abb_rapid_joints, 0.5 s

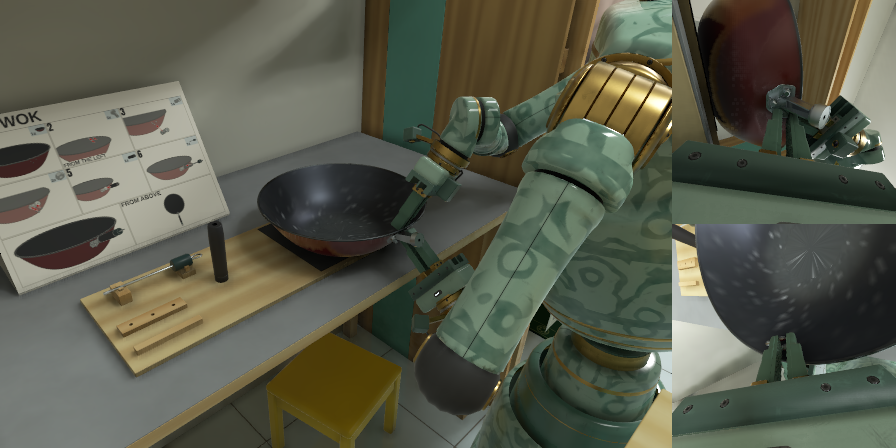R joints 58 1 -77 116 66 -114 -48, 364 134 99, 36 42 -84, 9 -91 -41, 8. L joints 23 41 -91 103 31 108 -10, 342 138 75, 80 -21 56, -57 -1 82, 7. Torso joints 287. Base. Camera 24 830 537, 49 -71 -50, -82 -57 1
T_ROB_R: MoveAbsJ [58.0,1.1,-76.5,115.7,66.5,-114.1,-48.2], vmax, fine, tool0;
T_ROB_R: g_MoveTo 8.4;
T_ROB_L: MoveAbsJ [23.3,40.6,-90.7,102.5,31.1,108.5,-9.6], vmax, fine, tool0;
T_ROB_L: g_MoveTo 7.3;
Set_torso [287.1];
Set_base [0.0,0.0,0.0];

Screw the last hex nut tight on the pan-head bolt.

T_ROB_R: MoveAbsJ [58.1,1.0,-76.4,115.8,66.7,-114.4,-48.1], vmax, fine, tool0;
T_ROB_R: g_MoveTo 5.5;
T_ROB_L: MoveAbsJ [23.3,40.6,-90.7,102.7,31.1,108.3,-13.7], vmax, fine, tool0;
T_ROB_L: g_MoveTo 22.3;
Set_base [-0.2,0.0,0.0];
